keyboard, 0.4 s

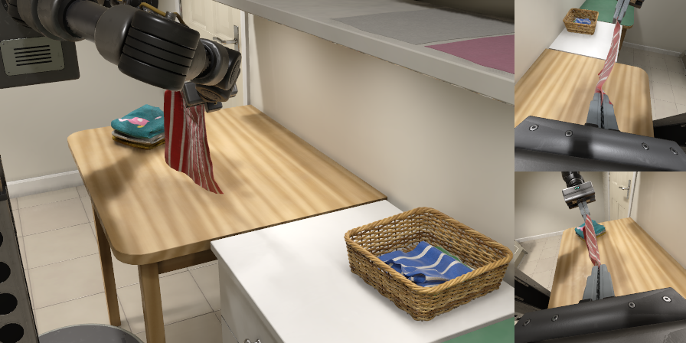R -134 399 1323, -24 46 86, 94 -11 32, 2. L -239 418 1553, 42 64 -65, -88 11 -46, 2. Camera 691, -1 40 91, 100 2 0

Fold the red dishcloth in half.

R> z3 L> x2
